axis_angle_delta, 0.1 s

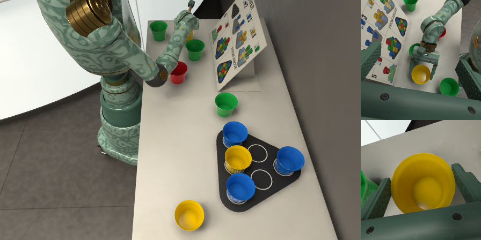R 372 159 94, 9 75 -65, 99 -13 -1, 87. L 389 213 444, 4 -76 -64, -99 5 -11, 110. Base. Camera 249 -931 899, 4 55 -83, 100 -9 -1

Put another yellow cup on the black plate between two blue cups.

right position: 0.2 -1.4 4.4; rotation: -0.01 0.01 -1.00 1.5; gripper: 8.1
left position: 0.0 0.0 0.0
